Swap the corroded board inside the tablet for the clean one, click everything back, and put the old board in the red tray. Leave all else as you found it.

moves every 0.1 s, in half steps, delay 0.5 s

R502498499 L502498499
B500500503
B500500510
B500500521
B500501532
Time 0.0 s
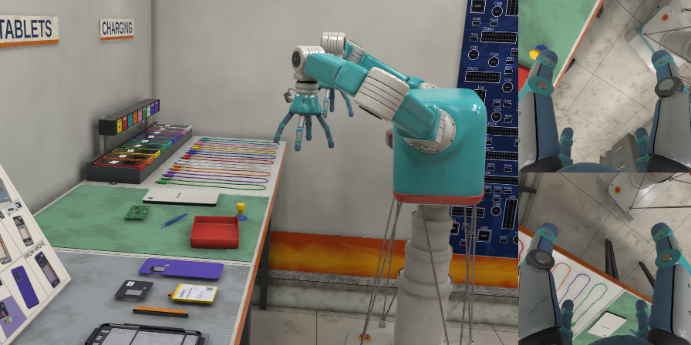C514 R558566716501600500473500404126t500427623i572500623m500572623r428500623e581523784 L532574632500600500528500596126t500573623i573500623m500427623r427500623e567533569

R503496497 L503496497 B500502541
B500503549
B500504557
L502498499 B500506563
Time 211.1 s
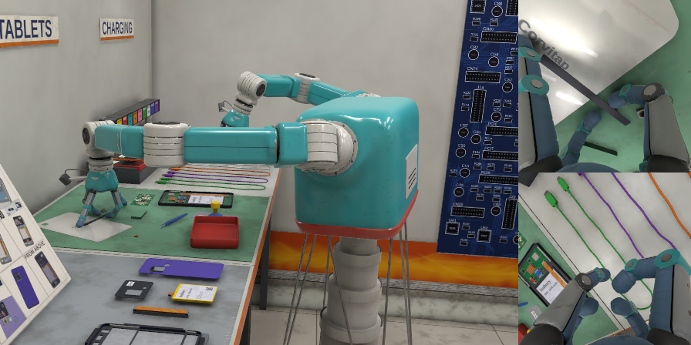C514 R478596697466594501594534498006t500500623i519500591m500519591r481500591e541551753 L406623609501600500408501539017t500515611i593500612m500485611r405500610e453562555

Lt500495500m500505500
hold
Lt500498498i502500498m500503497r499500499
L501498497i501500499r501500500
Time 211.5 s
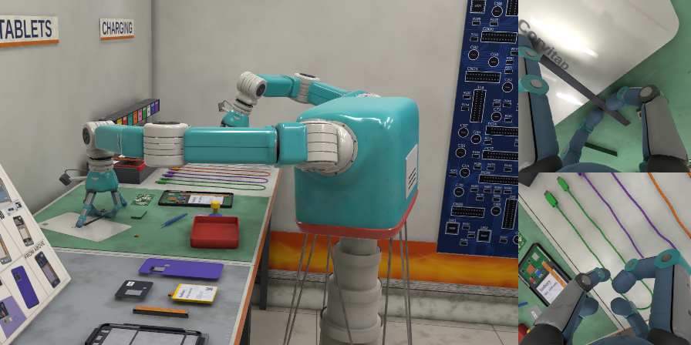C514 R478596697466594501594534498006t500500623i519500591m500519591r481500591e541551753 L406623609501600500408501539008t500510611i593500611m500489611r406500610e453562555

L502488499
L502476499i501500500r501500500
L502478499
hold
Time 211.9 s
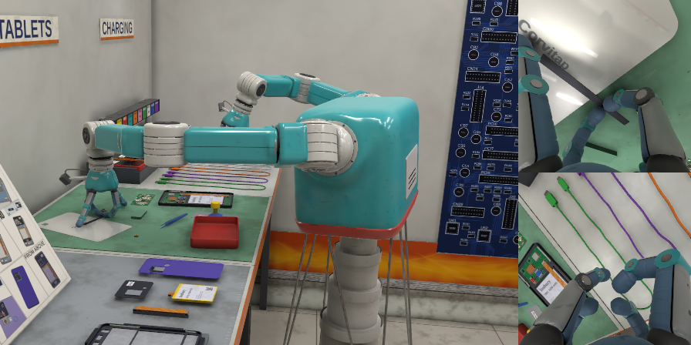C514 R478596697466594501594534498006t500500623i519500591m500519591r481500591e541551753 L406623609501600500408501539003t500507613i593500611m500491613r406500610e453562555

Li499500500r497500498
Li497500502
L503496503500498500500
L517486518500494500500
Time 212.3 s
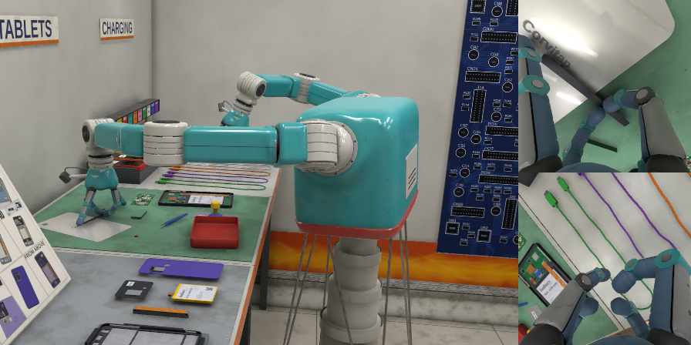C514 R478596697466594501594534498006t500500623i519500591m500519591r481500591e541551753 L406621609501600500408501538003t500507611i592500612m500491611r410500614e453561554

L531474534500488500500
L548478553500486500500
L561488566500486500500m500503499
L567494570500486500500
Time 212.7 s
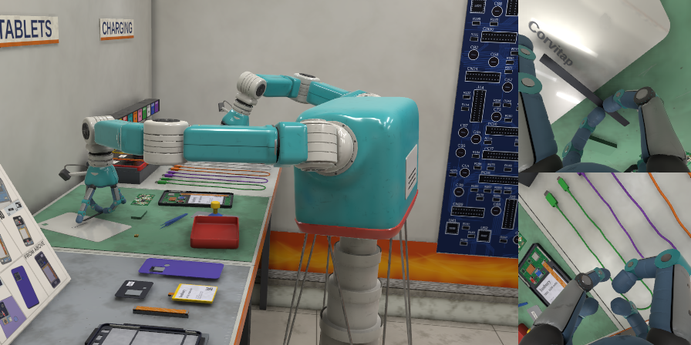C514 R478596697466594501594534498006t500500623i519500591m500519591r481500591e541551753 L406620609501600500408501538003t500507611i591500613m500491611r410500614e453561554

L567496570500486500500
L565496571500486500500
L565496571500486500500
L565498571500486500500
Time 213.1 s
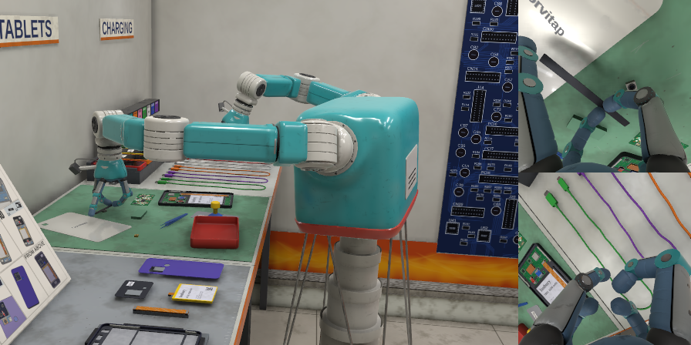C514 R478596697466594501594534498006t500500623i519500591m500519591r481500591e541551753 L414617618501600500405501530003t500507611i589500614m500491611r408500613e453559557

L565498571500486500500
L565496571500484500500
L564498569500484500500
L551502556500486500500
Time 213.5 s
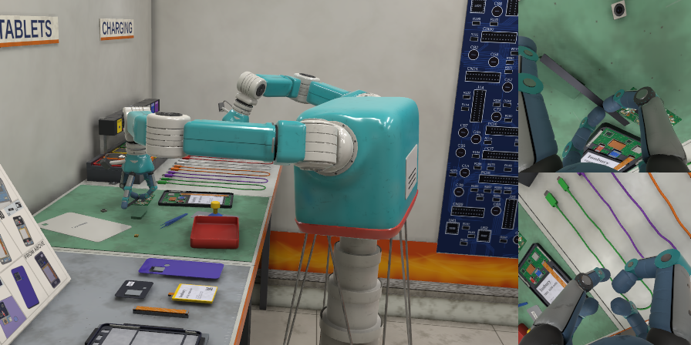C514 R478596697466594501594534498006t500500623i519500591m500519591r481500591e541551753 L428616634501600500402501520003t500507611i589500614m500491612r408500613e453559566

L536502538502488499500
L519500519502492499500
hold
L502498499
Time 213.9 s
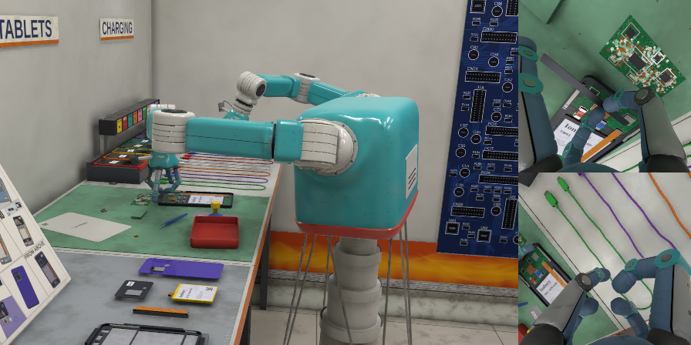C514 R478596697466594501594534498006t500500623i519500591m500519591r481500591e541551753 L443617649501600500400501508003t500507611i589500614m500491612r408500613e455559579

hold
hold
hold
L499508498498500501500
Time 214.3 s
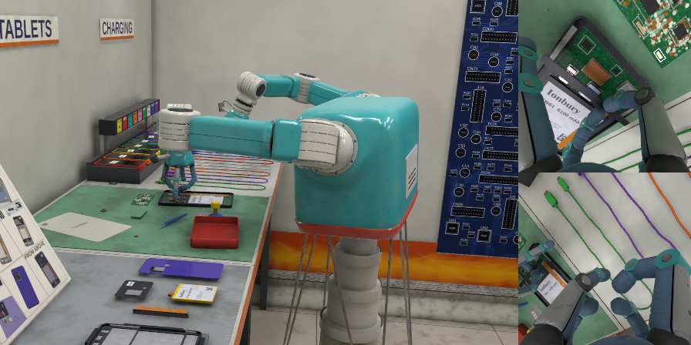C514 R478596697466594501594534498006t500500623i519500591m500519591r481500591e541551753 L449617656501600500400501501003t500507611i589500614m500491612r408500613e457560583

L499518498
L502518499
L501510497500502500500
hold
L500500500
L501500502
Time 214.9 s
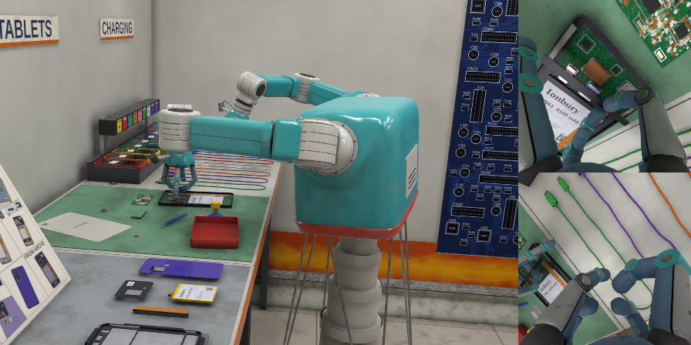C514 R478596697466594501594534498006t500500623i519500591m500519591r481500591e541551753 L449619656501600500400501501003t500507611i589500614m500491612r408500613e457561584

L501500502
hold
L500500500
L502502499
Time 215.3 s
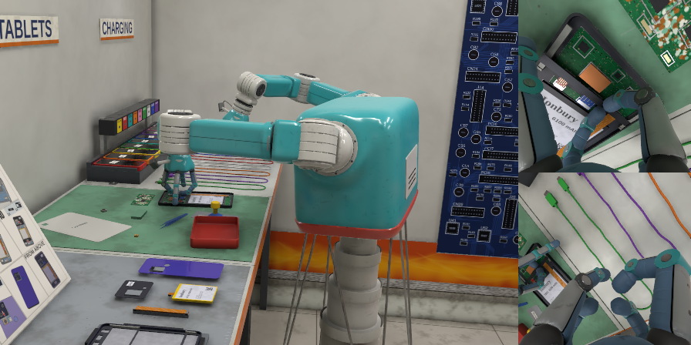C514 R478596697466594501594534498006t500500623i519500591m500519591r481500591e541551753 L449621656501600500400501502003t500508611i589500614m500492612r408500613e457562584

L502504499
hold
Lt500499499m500502499
L502502499t500499500m500501500
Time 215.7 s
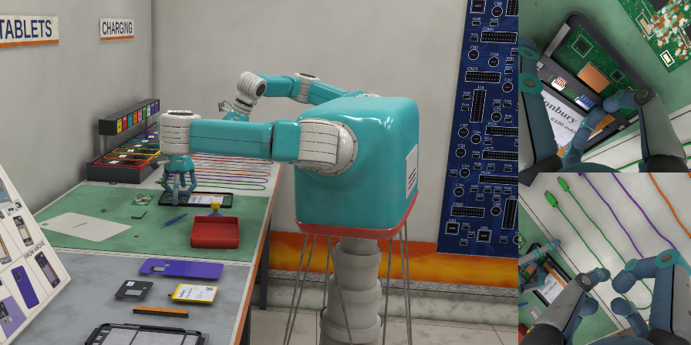C514 R478596697466594501594534498006t500500623i519500591m500519591r481500591e541551753 L449622656501600500400501502003t500508611i589500614m500492612r408500613e457562584

L502500499t500501500m500499500
Lt500502500m500498500
Lt500504500m500496500
Lt500506501m500494501
L502494499t500507501i503500498m500492501r498500498
L502478499t500504500i505500496r497500497
L502464499i505500496m500498500r496500497
L502472499i504500497
Li503500498r498500498
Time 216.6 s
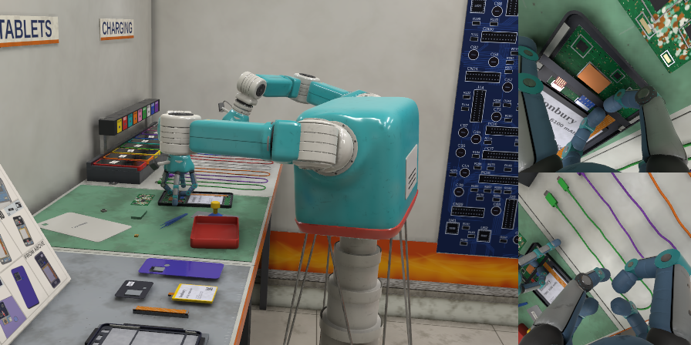C514 R478596697466594501594534498006t500500623i519500591m500519591r481500591e541551753 L449622656501600500400501502006t500510611i589500614m500490610r408500613e457562584

Lr497500497
Lr497500497
L497496497500502500500r498500498
L479494482500512500500
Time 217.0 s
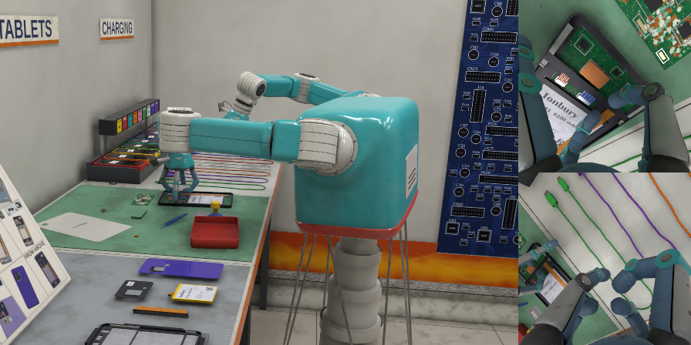C514 R478596697466594501594534498006t500500623i519500591m500519591r481500591e541551753 L449618656501600500400501502017t500515611i594500611m500484611r408500612e457560584

L458492464500524500500
L439494447500532500500
L428496438500532500500
L424498433502532499500
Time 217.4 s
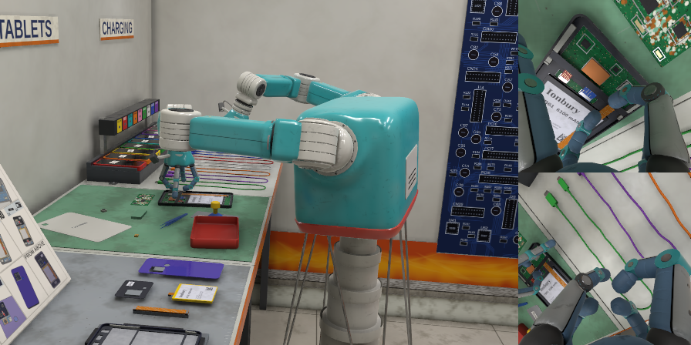C514 R478596697466594501594534498006t500500623i519500591m500519591r481500591e541551753 L449618656501600499400501502017t500515611i596500609m500485611r408500612e457560584

L424498433502532499500
L422498434501532502500
L422496434501532502500
L424498433500532500500
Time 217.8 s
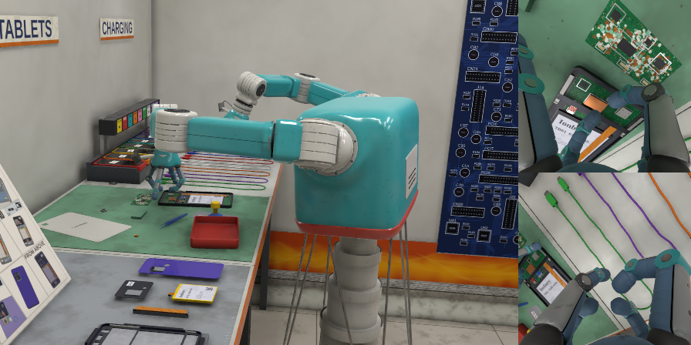C514 R478596697466594501594534498006t500500623i519500591m500519591r481500591e541551753 L436617646501600499403502523017t500515611i596500609m500485611r410500614e455559576

L427498436500532500500
L441500451500532500500
L458502464500530500500
L481502481501520502500
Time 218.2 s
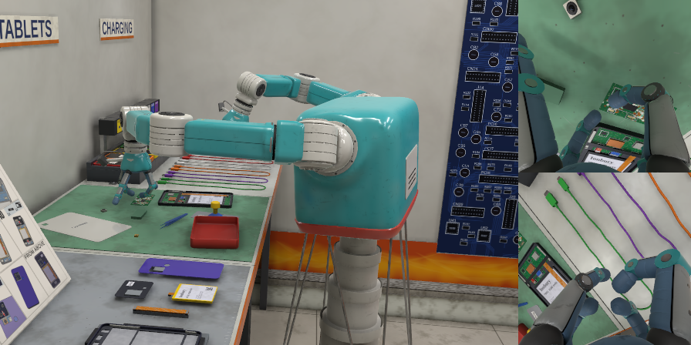C514 R478596697466594501594534498006t500500623i519500591m500519591r481500591e541551753 L418617632501600500411501546017t500515611i596500609m500485611r410500614e454560568

L495498493
hold
hold
L501508502
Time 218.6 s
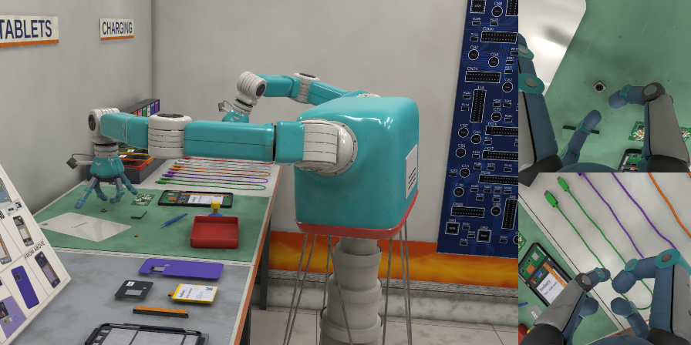C514 R478596697466594501594534498006t500500623i519500591m500519591r481500591e541551753 L404618621502600500424502565017t500515611i596500609m500485611r410500614e453561568

L501520504
L501520502
L500512500
L502508499
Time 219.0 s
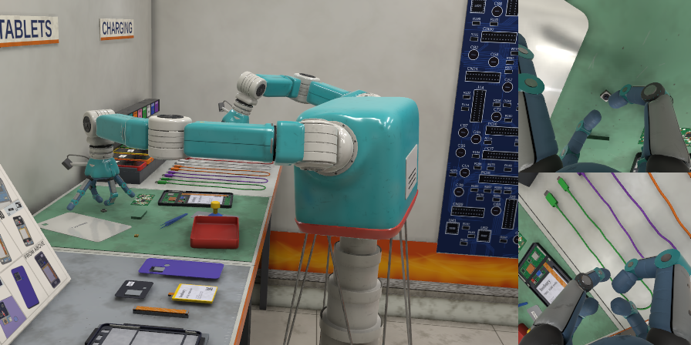C514 R478596697466594501594534498006t500500623i519500591m500519591r481500591e541551753 L403618620501600500426501568017t500515611i596500609m500485611r410500614e453561567

L502506499
L502502499
Lr495500496
L502498499t500496500m500504500r494500495
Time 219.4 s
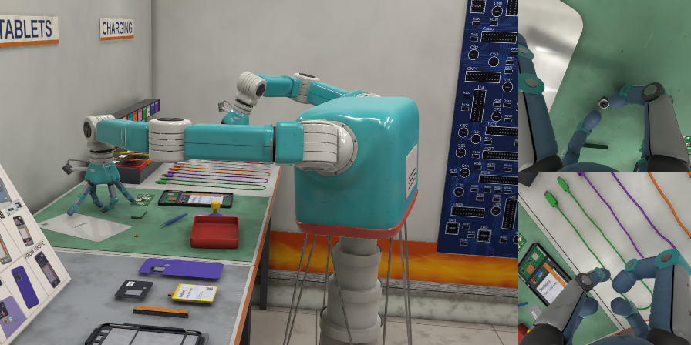C514 R478596697466594501594534498006t500500623i519500591m500519591r481500591e541551753 L403622621501600500426501568017t500515611i596500609m500485611r410500614e454563568

Lt500495500m500505500
Lm500505500
Lt500495500m500505500
Lt500500499m500502499
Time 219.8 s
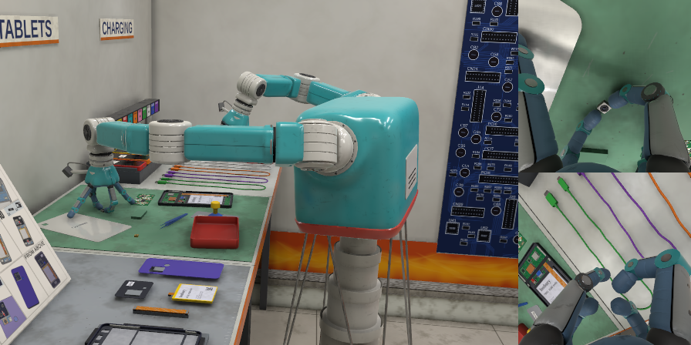C514 R478596697466594501594534498006t500500623i519500591m500519591r481500591e541551753 L403623620501600500426501568017t500515611i596500609m500485611r409500613e454564568

Lt500499499i499500501m500503498r502500501
Li498500502m500503497r503500502
Lt500497499i497500502m500504498r503500503
Li497500502r504500503
hold
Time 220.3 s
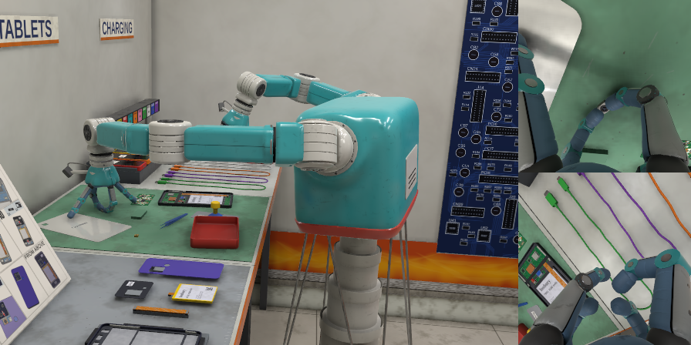C514 R478596697466594501594534498006t500500623i519500591m500519591r481500591e541551753 L403623621501600500426501568008t500510612i596500609m500489612r404500609e454564568

L502496499i495500503r504500503
L502486499
L502476499
L502480499i499500501r502500501
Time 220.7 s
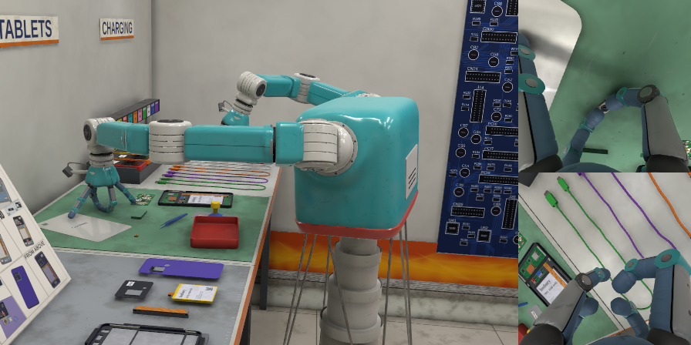C514 R478596697466594501594534498006t500500623i519500591m500519591r481500591e541551753 L403623621501600500426501568008t500510611i593500611m500489611r407500611e454564568

hold
hold
L515486507500516500500
L534476518500530500500
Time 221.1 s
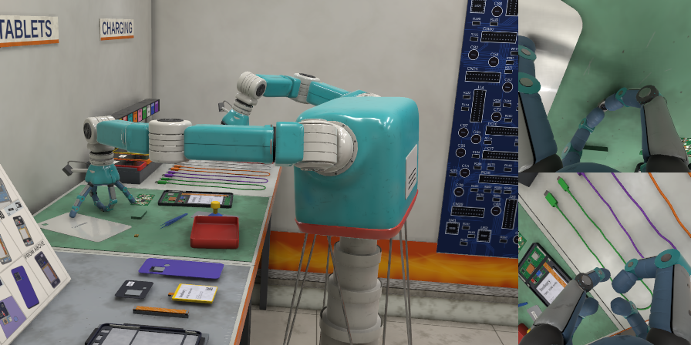C514 R478596697466594501594534498006t500500623i519500591m500519591r481500591e541551753 L403621621501600500426501568007t500510611i589500614m500490612r410500614e454562568

L550478529502536499500m500503498
L564486537501538497500r499500500
L569492540499538498500
L569496540500536500500
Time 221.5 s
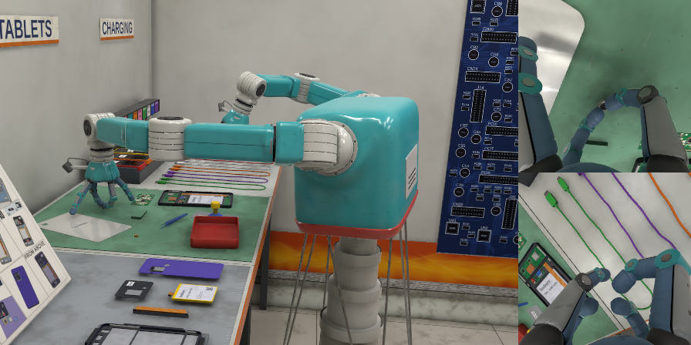C514 R478596697466594501594534498006t500500623i519500591m500519591r481500591e541551753 L405619621501600500430501571007t500510611i589500614m500490612r412500615e453561567

L568498538502536499500
L568498538502536499500
L569498540501536497500
L566498538501538497500
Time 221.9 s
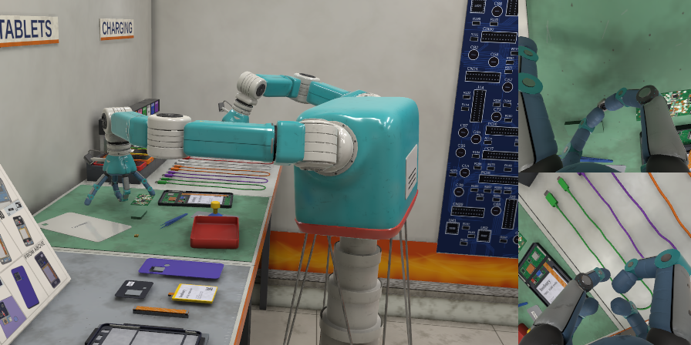C514 R478596697466594501594534498006t500500623i519500591m500519591r481500591e541551753 L417616628502600500452501588007t500510611i589500614m500490612r411500614e453560565

L553500530502538499500
L537504521502534499500
L520502510500520500500
hold
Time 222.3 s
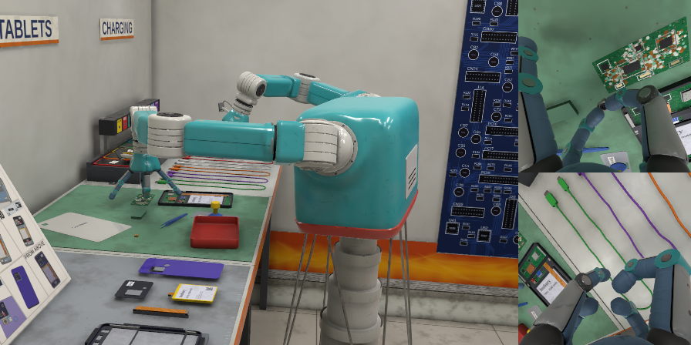C514 R478596697466594501594534498006t500500623i519500591m500519591r481500591e541551753 L432617637503600500478500598007t500510611i589500614m500490612r411500614e453560567

hold
hold
L500508500
L500518500
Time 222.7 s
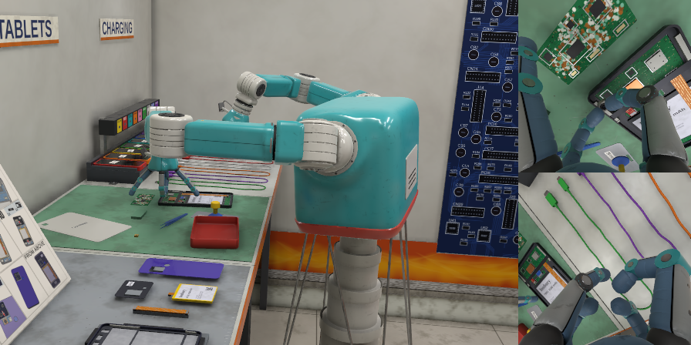C514 R478596697466594501594534498006t500500623i519500591m500519591r481500591e541551753 L441618642503600500502500600007t500510611i589500614m500490612r411500614e454560570

L500518500
L500510500
L502508499
L502508499
hold
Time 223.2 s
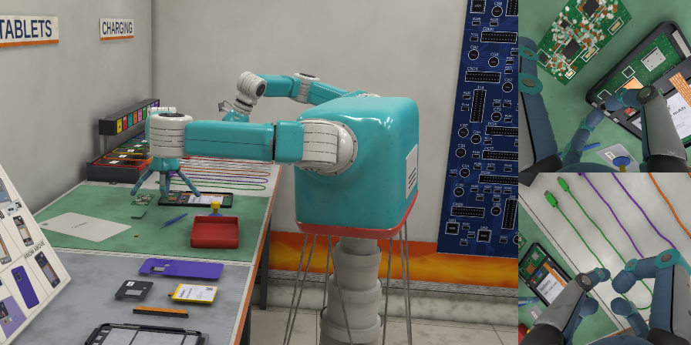C514 R478596697466594501594534498006t500500623i519500591m500519591r481500591e541551753 L441619642503600500502500600007t500510611i589500614m500490612r411500614e454562570

Lt500499499i501500500m500502499
Lt500499500i501500500m500501500
L499502498t500501500i499500500m500499500
Lt500502500m500498500
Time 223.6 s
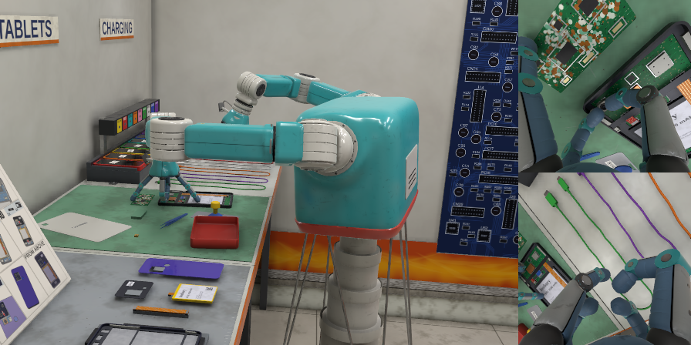C514 R478596697466594501594534498006t500500623i519500591m500519591r481500591e541551753 L441622642503600500502500600007t500510611i589500614m500490611r411500614e454563570

Lt500504500i499500500m500496500
L501500497m500496501
L501496497
L501482497m500496502
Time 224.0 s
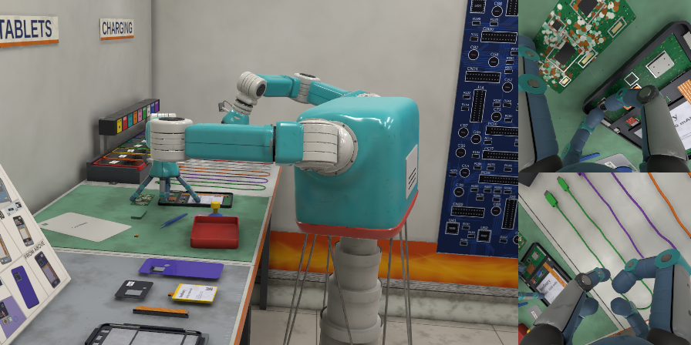C514 R478596697466594501594534498006t500500623i519500591m500519591r481500591e541551753 L441622642503600500502500600007t500510611i590500614m500489611r411500614e454563570

L502466499m500496502
L502472499i502500498m500498500r498500498
L502488499i505500497m500500499r495500496
Lm500501499r494500495
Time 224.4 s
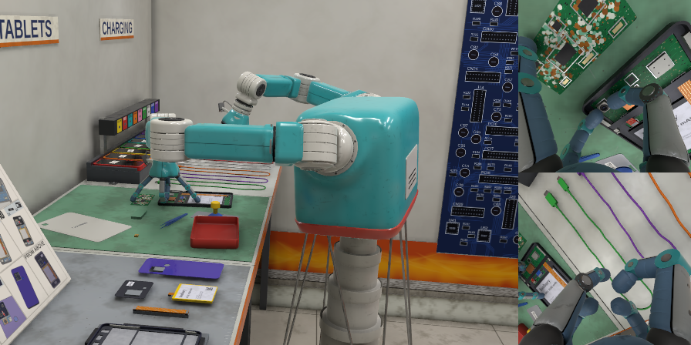C514 R478596697466594501594534498006t500500623i519500591m500519591r481500591e541551753 L441622642503600500502500600013t500514611i589500614m500488610r411500614e454563570

Li505500497m500501500
L501496496i503500498r497500497
L499494473t500498499i501500499m500503499r499500499
L496492446t500500501i501500499m500501500r499500499
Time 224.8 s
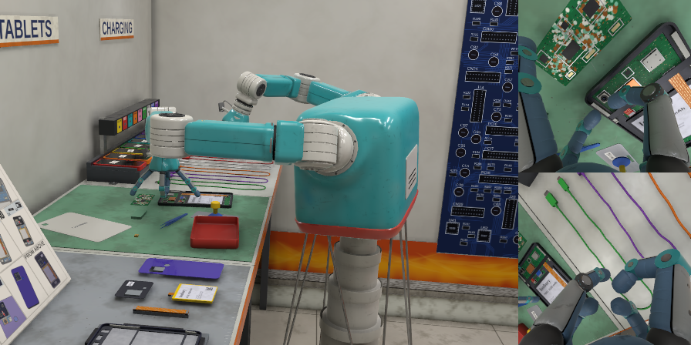C514 R478596697466594501594534498006t500500623i519500591m500519591r481500591e541551753 L441618642503600500502500600016t500514611i591500612m500485611r409500613e454561570

L493494424500502500500t500498499m500503498
L492496410t500500501i501500499m500500501r499500499
L492498403
L492496403
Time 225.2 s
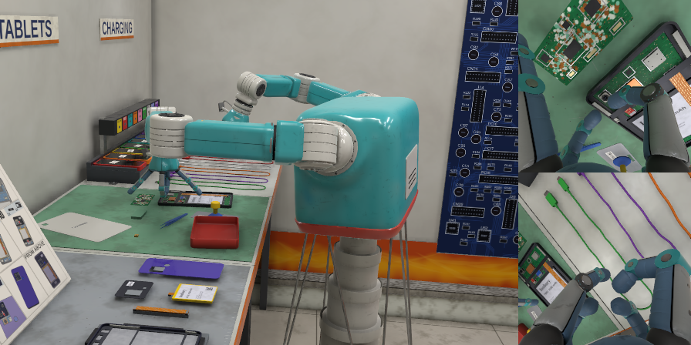C514 R478596697466594501594534498006t500500623i519500591m500519591r481500591e541551753 L441617640503600500502500600015t500514611i595500609m500486611r405500609e453560568

L493496405501502502500
L492496403e525484413
L492498403
L492498403498500501500
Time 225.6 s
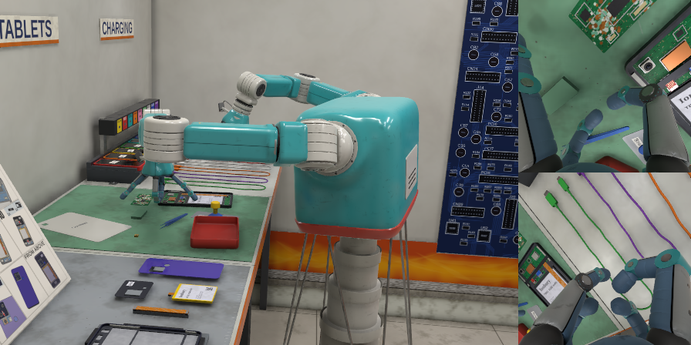C514 R478596697466594501594534498006t500500623i519500591m500519591r481500591e541551753 L438617621503600500503500600013t500513611i596500609m500487611r404500609e454559549

L492498403
L491498408500502500500
L493500426500502500500
L496500446
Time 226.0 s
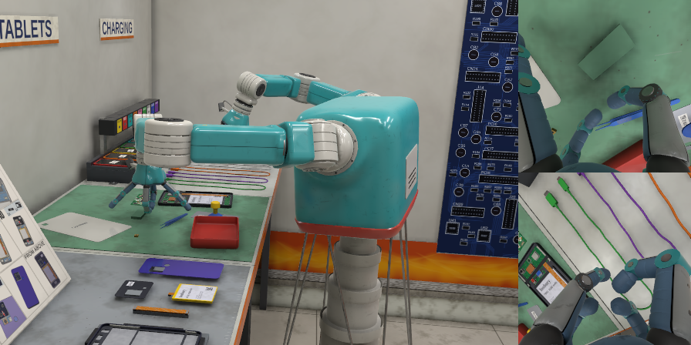C514 R478596697466594501594534498006t500500623i519500591m500519591r481500591e541551753 L436617600502600501504499600013t500513612i596500608m500487611r404500608e459556530

L499500473
hold
hold
L499512498
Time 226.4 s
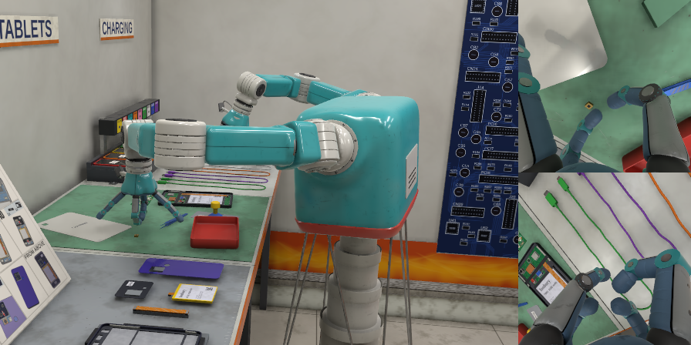C514 R478596697466594501594534498006t500500623i519500591m500519591r481500591e541551753 L434617581501600501504499600013t500513612i596500608m500487611r404500608e467554516

L497526499
L498524501
L500514500
L502508499
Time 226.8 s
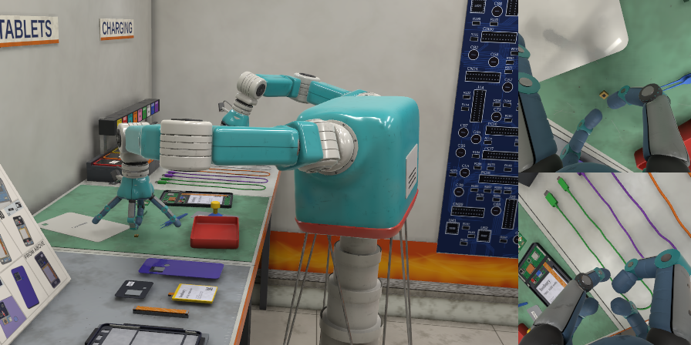C514 R478596697466594501594534498006t500500623i519500591m500519591r481500591e541551753 L433618577502600500505500600013t500513612i596500608m500487611r404500608e468553514

L502504499
L502502499
hold
hold
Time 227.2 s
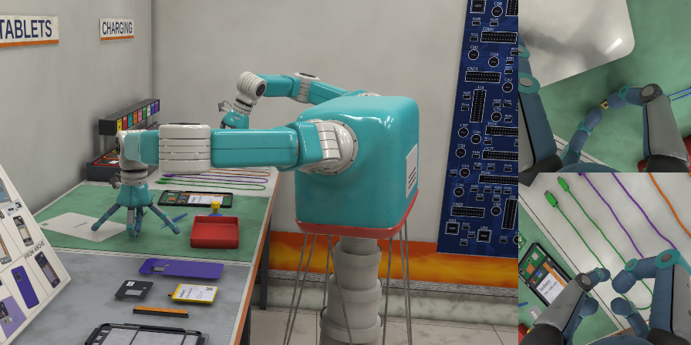C514 R478596697466594501594534498006t500500623i519500591m500519591r481500591e541551753 L433623577502600500504500600013t500513612i596500608m500487612r404500608e468556514

L502498499t500495500m500505500
hold
Lt500495500m500505500
Lt500495500m500506500
Lt500498498i499500501m500503497r501500501
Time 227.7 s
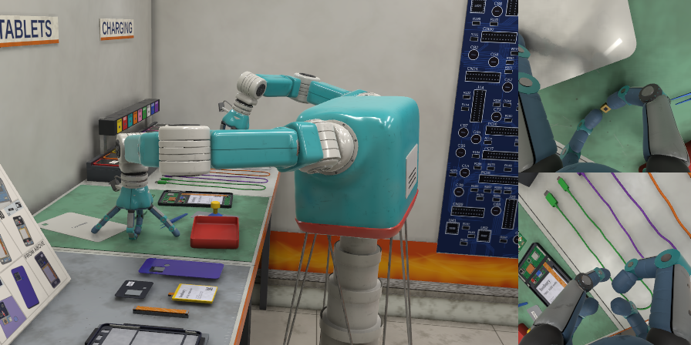C514 R478596697466594501594534498006t500500623i519500591m500519591r481500591e541551753 L433624577501600500504500600013t500513611i596500608m500487611r404500608e468556514

Li496500503m500503497r502500502
L502494499i495500504r503500503
L502480499i495500504r504500503
L502476499t500499499i496500504r505500504
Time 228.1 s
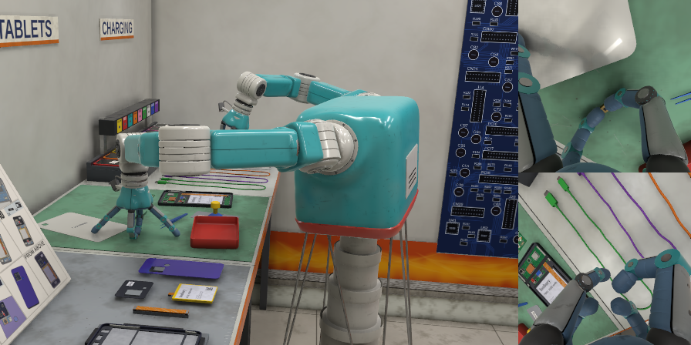C514 R478596697466594501594534498006t500500623i519500591m500519591r481500591e541551753 L433624577502600500504500600005t500508612i596500608m500490612r404500608e468556514

Li496500503m500502499r505500504
L500494500
hold
hold
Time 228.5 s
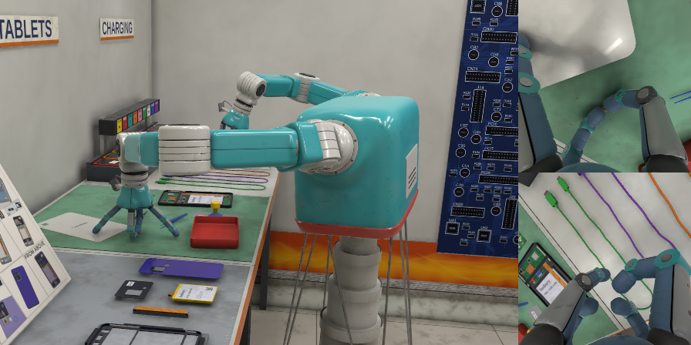C514 R478596697466594501594534498006t500500623i519500591m500519591r481500591e541551753 L433622577502600500504500600004t500508611i592500611m500491611r406500610e468555514

L505482532
L508470565
L508476590e462502562
L509490600500498500500e459504578
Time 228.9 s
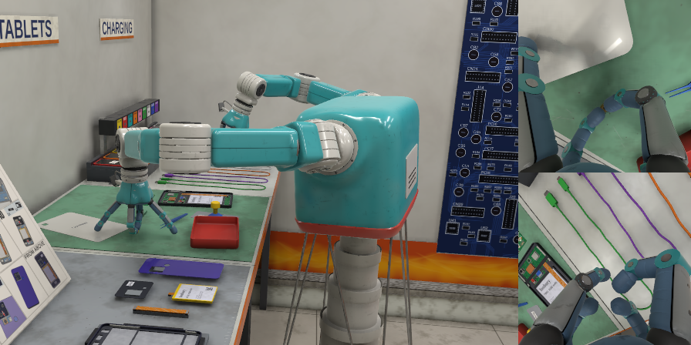C514 R478596697466594501594534498006t500500623i519500591m500519591r481500591e541551753 L433621577502600500504500600004t500508611i588500615m500491611r411500614e468555514

L511496604i501500500
L511496606500498500500
L511500606
L509498605502498499500i502500499
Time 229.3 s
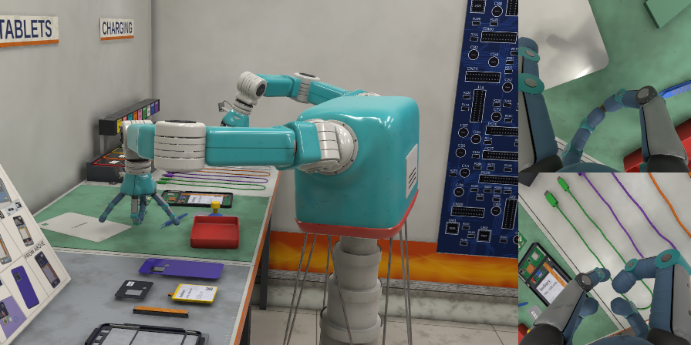C514 R478596697466594501594534498006t500500623i519500591m500519591r481500591e541551753 L434617589502600500505500600004t500508611i588500615m500491611r411500614e463555522

L511496604
L511496604
L511498606500500500500
L511498604500498500500
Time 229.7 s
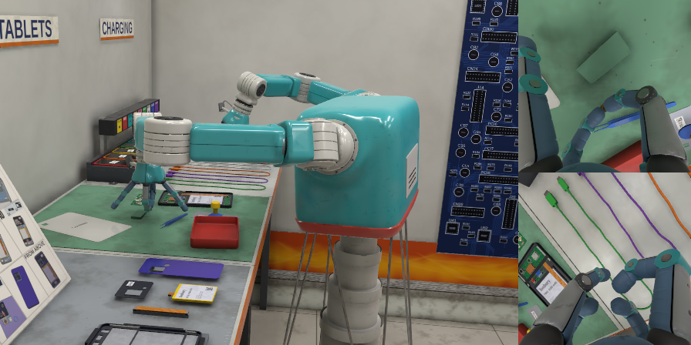C514 R478596697466594501594534498006t500500623i519500591m500519591r481500591e541551753 L436617613502600500503500600004t500508611i590500614m500491611r411500614e455558542

L510502592
L508506573
L506504540
L502500512
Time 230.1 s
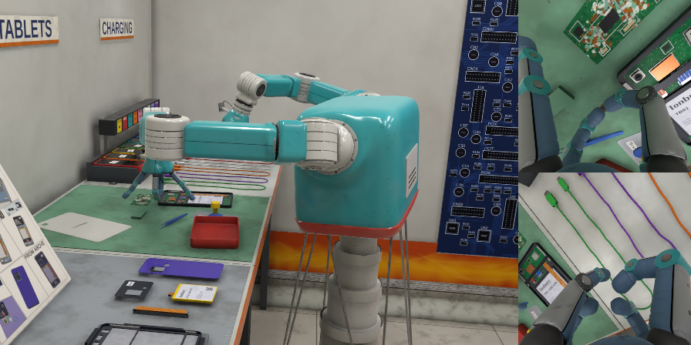C514 R478596697466594501594534498006t500500623i519500591m500519591r481500591e541551753 L439617636503600500503500600004t500508611i590500614m500491611r411500614e453560565

hold
hold
L499508498
L497518499502498499500
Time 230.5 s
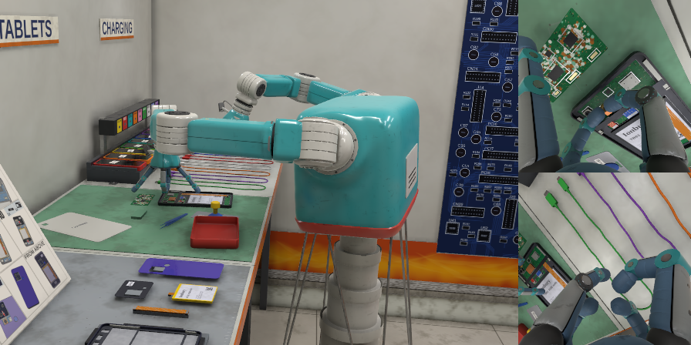C514 R478596697466594501594534498006t500500623i519500591m500519591r481500591e541551753 L440618652503600500502500600004t500508611i590500614m500491611r411500614e456561581

L500516500
L500508500500500500500
L502508499
L502508499
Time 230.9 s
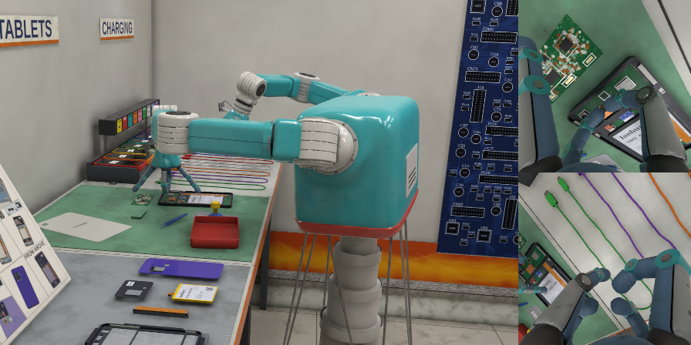C514 R478596697466594501594534498006t500500623i519500591m500519591r481500591e541551753 L440619652502600500502500600004t500508611i590500614m500491611r411500614e456561581

hold
L502504499t500499500r500500499
Lt500499500i501500499m500501500r501500500
L501500497t500501500i501500500m500499500r500500501
